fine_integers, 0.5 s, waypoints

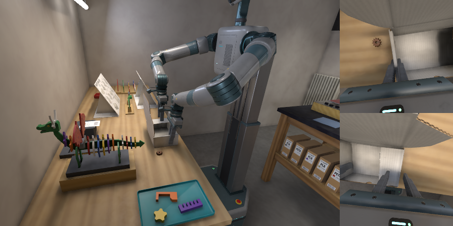R 517 -57 969, 1 0 -100, 0 -100 0, 50. L 511 158 912, 14 0 -99, 1 -100 0, 9. Base. Camera 786 983 1478, -28 -87 -40, -96 29 4
51691,-5688,96929,31411,59,119,4982,51124,15770,91216,31322,106,2188,904,0,0,0

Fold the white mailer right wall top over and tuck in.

51537,-6051,91264,31396,93,2181,4527,51105,15668,90926,31329,112,2147,521,-4,2,6
